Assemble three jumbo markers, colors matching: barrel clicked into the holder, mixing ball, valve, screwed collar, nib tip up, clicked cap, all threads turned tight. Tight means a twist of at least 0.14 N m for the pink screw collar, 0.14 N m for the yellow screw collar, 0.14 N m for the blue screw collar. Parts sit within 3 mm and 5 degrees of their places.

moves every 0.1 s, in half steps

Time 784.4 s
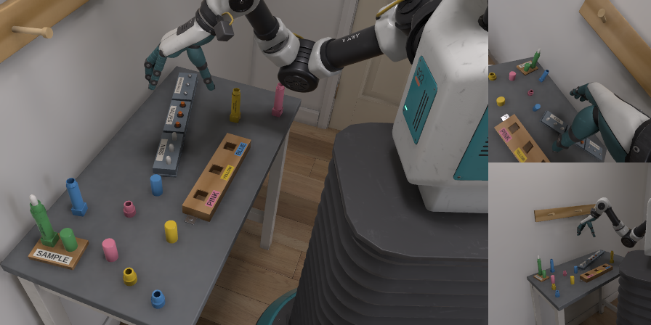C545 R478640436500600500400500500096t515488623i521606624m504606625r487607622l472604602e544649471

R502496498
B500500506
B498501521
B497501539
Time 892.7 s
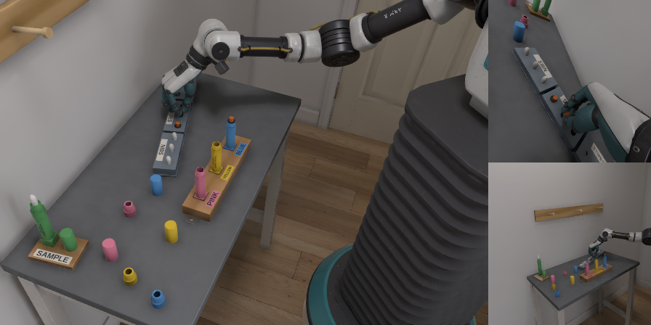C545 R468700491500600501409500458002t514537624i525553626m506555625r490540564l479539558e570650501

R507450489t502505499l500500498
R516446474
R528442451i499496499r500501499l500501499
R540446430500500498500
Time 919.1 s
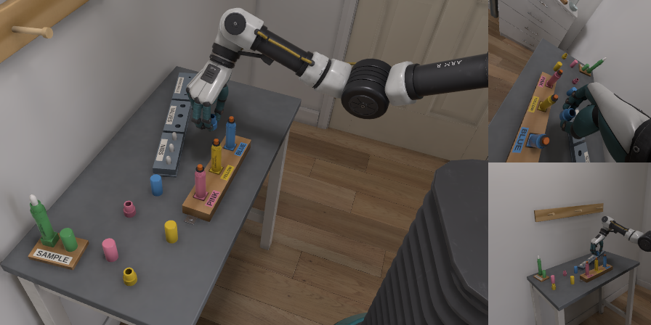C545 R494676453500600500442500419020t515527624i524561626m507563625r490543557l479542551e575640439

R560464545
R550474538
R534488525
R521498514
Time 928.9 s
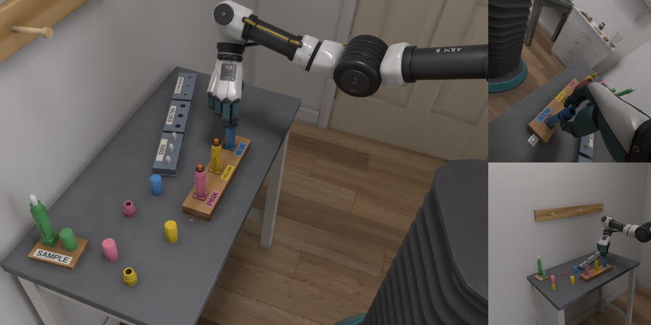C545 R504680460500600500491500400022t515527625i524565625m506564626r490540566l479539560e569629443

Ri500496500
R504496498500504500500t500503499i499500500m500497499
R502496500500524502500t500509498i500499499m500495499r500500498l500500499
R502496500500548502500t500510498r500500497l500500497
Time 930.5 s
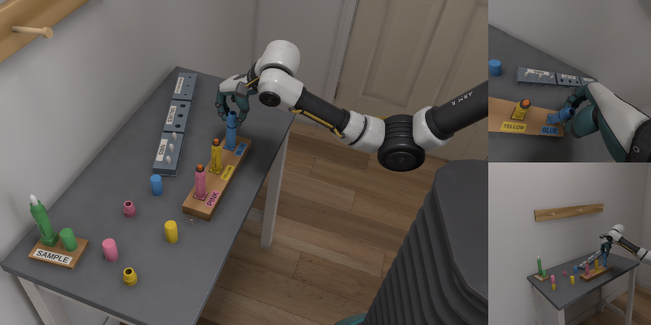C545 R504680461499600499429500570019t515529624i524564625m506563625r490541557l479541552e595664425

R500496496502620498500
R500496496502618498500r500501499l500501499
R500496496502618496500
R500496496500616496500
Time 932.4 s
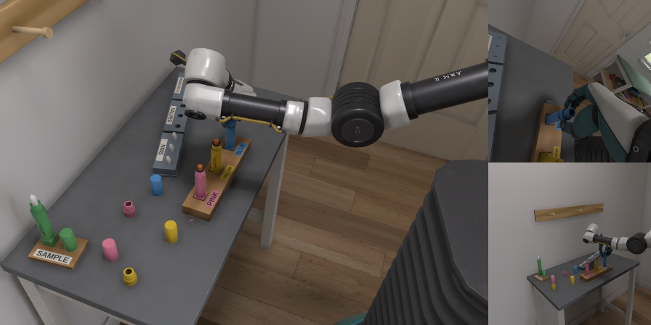C545 R504680460500600500565500576028t516525625i524569625m506567626r490543556l478542551e564637414

Ri500503500m500506500r500499504l501499504
Rt499499500r500497505l501498505
R502496498500490500500r500498506l501499503
R502496498500460500500
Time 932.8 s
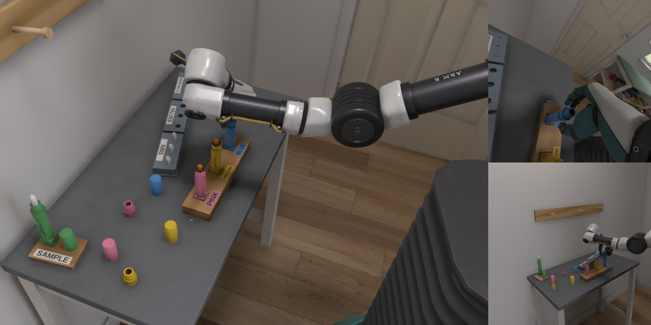C545 R504680460500600500563500577036t515521625i524572625m506573626r490540562l478540556e564638414

R504498498500428500500l500500502
R506498497500402500500r500500502
R504496500500390502500
R504496500500386502500
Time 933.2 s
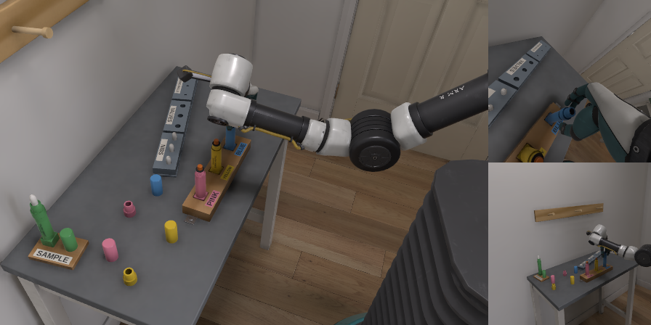C545 R504680460500600499508501600036t515521625i524572625m506573626r490540566l478540558e577653413

R504496500502384500500l501499501
R502496500502384500500
R502496500500384500500
R500496500500384502500
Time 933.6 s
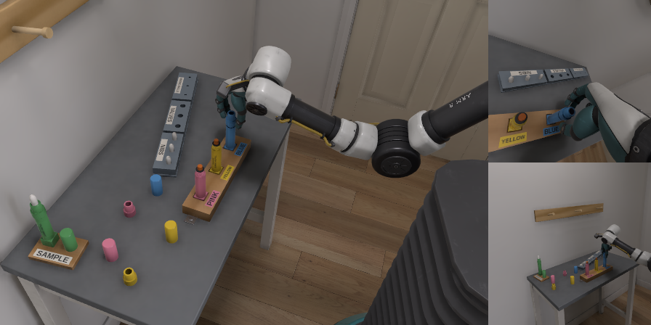C545 R504680461500600500441500581036t515521625i524572625m506573626r490540566l479539559e592663421

R500496498500384502500m500499500
R500496498500384500500
R502496498498384500500
R502496500498384500500
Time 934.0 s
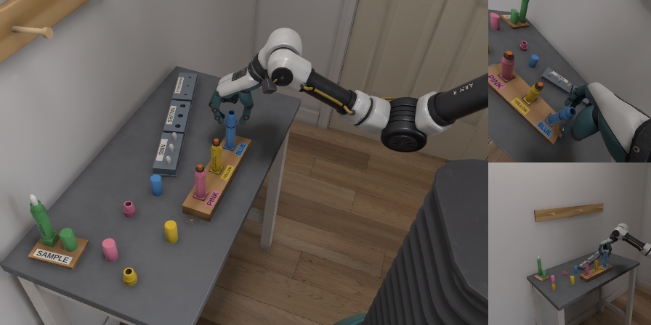C545 R504681461500600501400500504036t515521625i524572625m506572626r490540566l479539559e600660440

R502496500498384500500
R500494500498386500500
R500494498498390500500
R500494498498400500500
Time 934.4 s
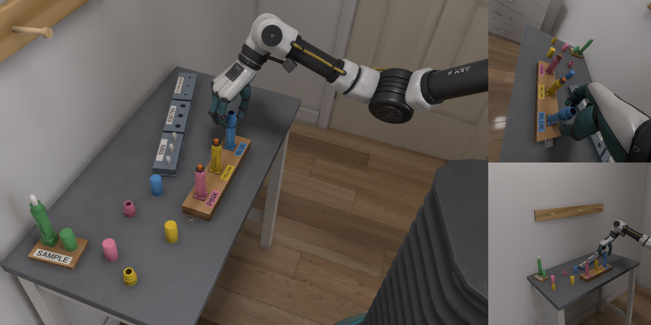C545 R504681461500600501426500432036t515521625i524572625m506572626r490540566l479539559e591649449

R500494498500406500500
R500494498500418500500
R502494496500434500500
R504494496500446500500
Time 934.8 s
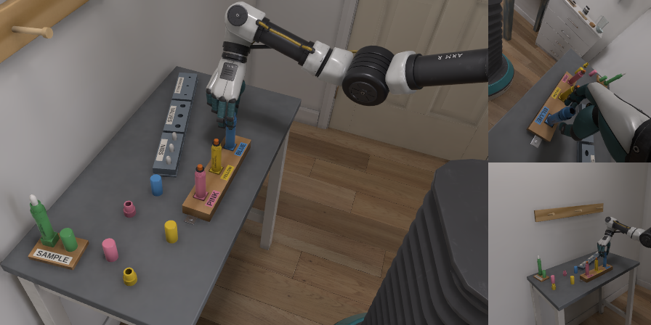C545 R503681461500600500475500403036t515521625i524572625m506572626r490540566l479539559e574634445

R504494498500466500500
hold
R504496498
hold
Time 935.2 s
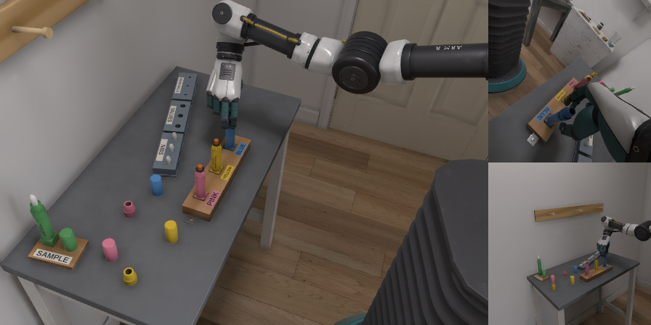C545 R503680461500600499490499401036t515521625i524572625m506572626r490540566l479539559e568627443

hold
Rt500506500i500495500m500494500
hold
Ri500495500m500494500
Rt500505500i500495500m500494500
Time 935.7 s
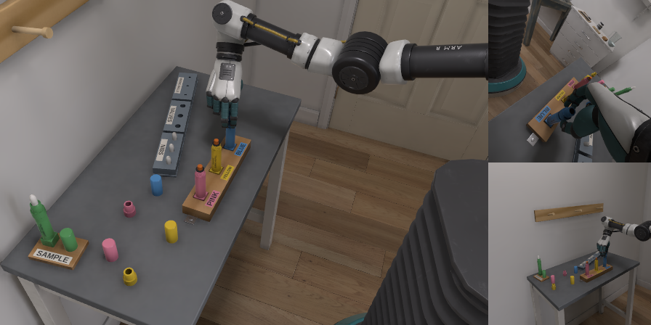C545 R503680461500600500489500401025t515526625i524567625m506566626r490540566l479539559e568627443

Rt500505500i500495500m500494500
Rt500505500i500497500m500494500
Rt500503499m500498499
Rt501508498i499497499m500497498r500500498l500500499
Rt501512496i499495498m500495497r500500497l500500497
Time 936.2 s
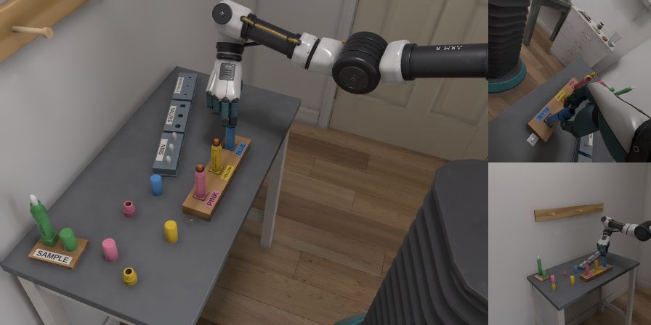C545 R503680461500600500489500401020t515529625i524565626m506563626r490540565l479539559e568627443

Rl501500497
R504496498502512500500t501513496i499493498m500493497r500500497
R504496498502532500500t501512497r500500497l501501498
R506496497500546500500l500500498
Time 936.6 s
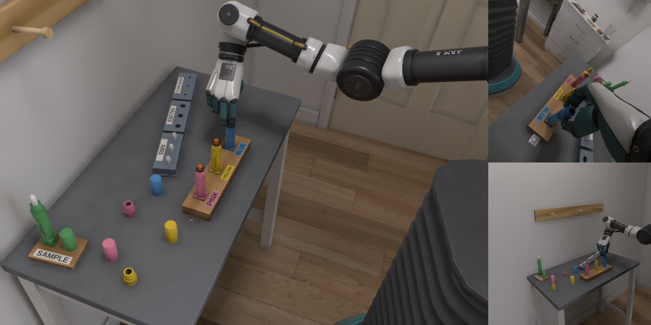C545 R503681461500600500476500403019t514529624i524564625m507563625r490540561l479540555e572632444

R506496497500562500500t502512497r500500497l500500498
R504496498500576500500m499494498l500500498
R504496498500588502500r500500497l500501498
R504496498498600502500
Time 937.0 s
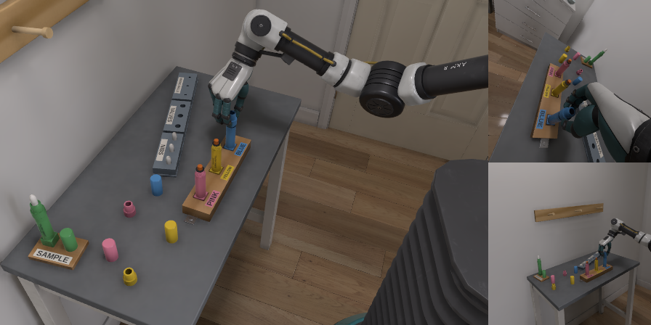C545 R504681461500600501430500429019t514529624i524564625m506562625r491540558l479540553e587646448

R504496496498608502500
R504496496500612500500t503513497r499501499l500501499
R502496496500616500500
R502496496500618500500
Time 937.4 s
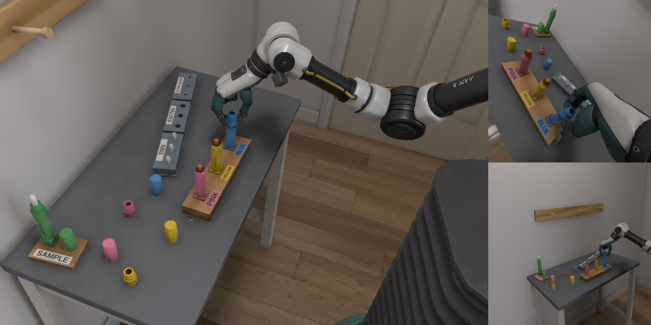C545 R504681461500600499401500488019t514529624i524564625m506563625r490541557l479541552e600658443

R502496496500618500500r500501499l500501499
R502496498502618500500
R502496498502618498500
R502496496502618498500r500502499
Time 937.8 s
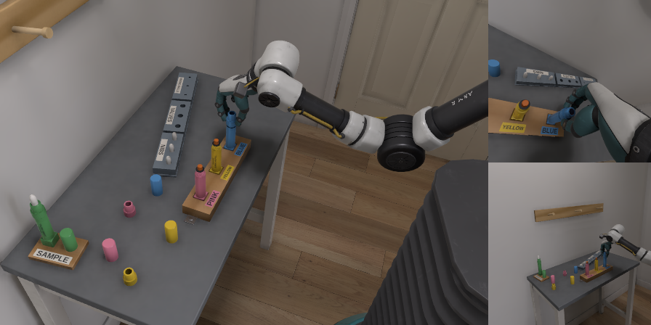C545 R504681461499600499429500571019t514529625i524564625m506563625r490542556l478542551e595664425

R500496496502618498500
R500496496502618498500
R500496496500616496500
R500496496500616496500
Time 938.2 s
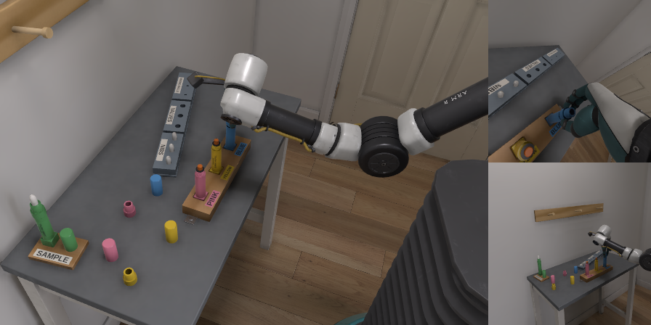C545 R504681461499600499503501600019t514529625i524564625m506563625r490543556l478542551e580656414

R500496496502612498500
R502496496502598498500
R502494496500582498500
R504494498500552498500t503511497i499495499
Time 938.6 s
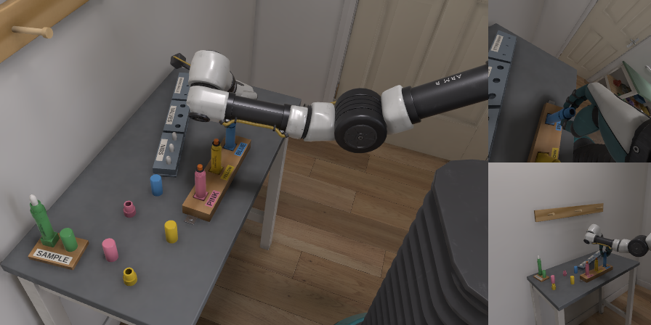C545 R504681461500600500562500579019t515529625i524564625m506563626r490543556l478542551e566640414

Rt503509497m500495498
Rt503509498
Ri499495499m500496499
hold
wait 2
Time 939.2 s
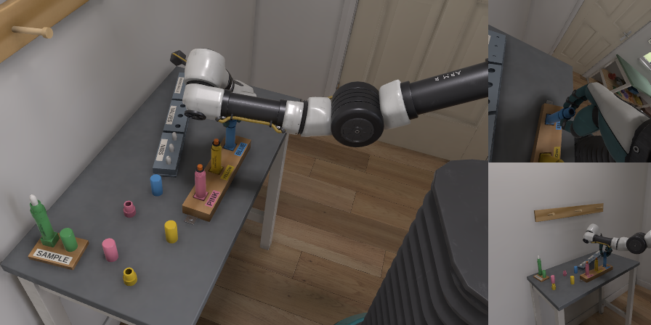C545 R504681461500600500565500576019t516529625i524564626m506562626r490543556l478542551e563637414

R500496498
hold
R500496498t501510498
hold
hold
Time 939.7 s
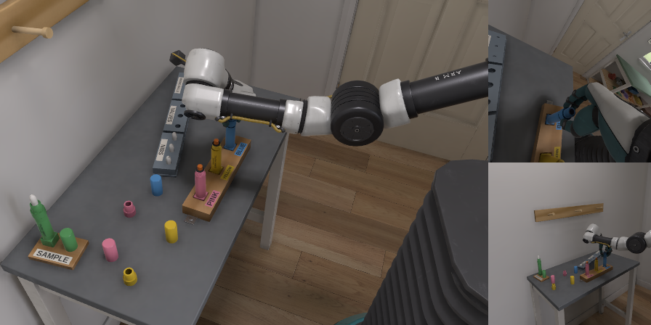C545 R504681461500600500565500576019t515529625i524564626m506562626r490543556l478542551e563636415

hold
Rt500506498i499497499m500498499
Rt500501500i500499500m500499500
Rt500498500i500502500m500502500
Rt500496500i500504500m500504500
Rt500493500i500508500m500509500r500499501l500499501
Rt500493500i500508500m500510500r500499502
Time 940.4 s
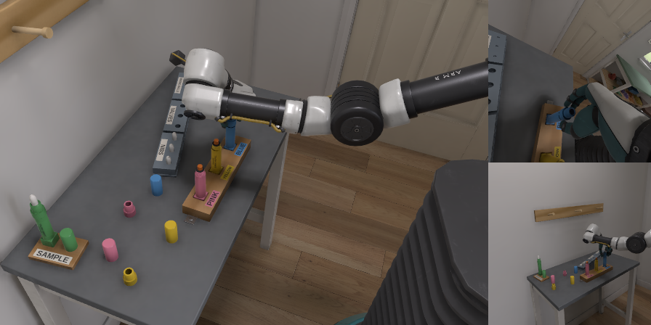C545 R504681461500600500565500576028t515525625i524569626m506567626r490543556l478542551e563636414

Rt500496500i500504500m500506500r500498506l501498505
Rm500502499r500499504l500499503
Rr500497504l501499506
Rr500499505
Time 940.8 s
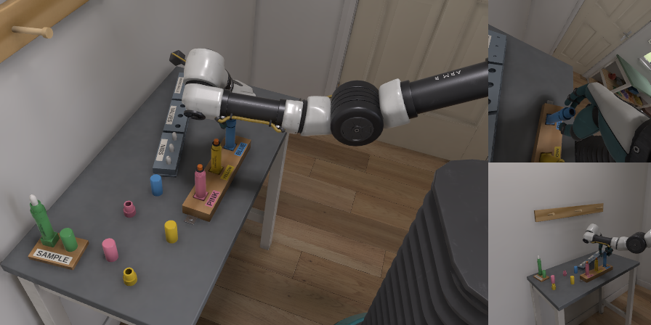C545 R504681461500600500565500576037t515521625i524573626m506573625r490540562l478540557e563636414

R502496498500490500500l501499504
R502496498500460502500l500500502
R502496498500428502500l500500501
R506498497500402500500r500500501
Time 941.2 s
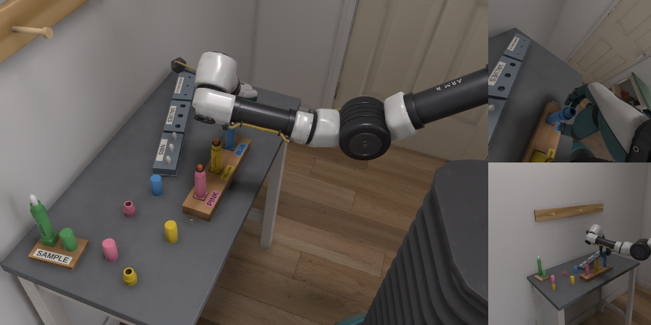C545 R504681461499600499537501593037t515521625i524573626m506573625r490540565l479539560e569644413

R504496500500390500500
R504496500502384500500
R502494500502384502500
R502496500500382500500
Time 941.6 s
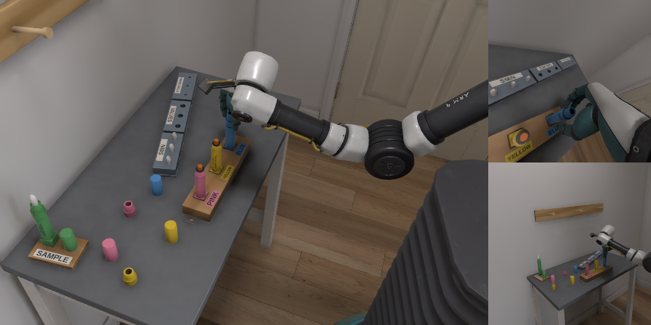C545 R504681461500600500459500591037t515521625i524573626m506573625r490540566l479539560e585659415

R502496500500384500500
R502496500500384502500
R502496498500384502500
R500496498500382500500
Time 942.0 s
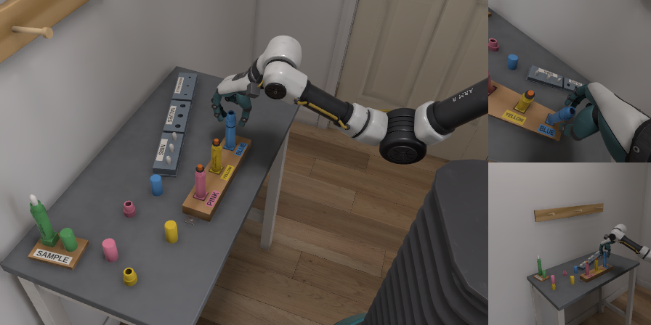C545 R504681461500600501406500534037t515521625i524573626m506573625r490540566l479539560e597663430

R500496498498384500500
R500496500498386500500
R500494500498388500500
R500494500498390500500
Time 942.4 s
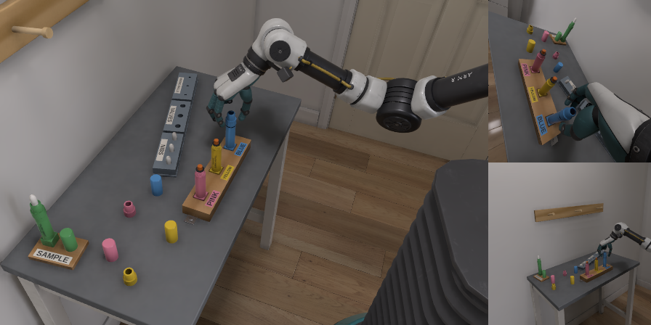C545 R504681461500600501410500457037t515521625i524573626m506573625r490540566l479539560e598655446

R500494498498392500500
R500494498498398500500
R500494498498406500500
R502494498500418500500
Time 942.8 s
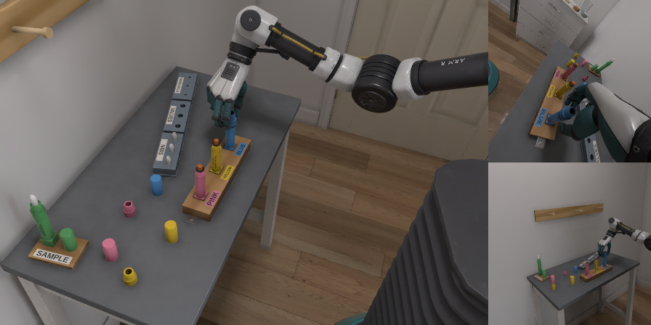C545 R503681461500600500457500410037t515521625i524573626m506573625r490540566l479539560e582642447

R502494496500432500500
R504496496500444500500
R504494498500462500500
hold
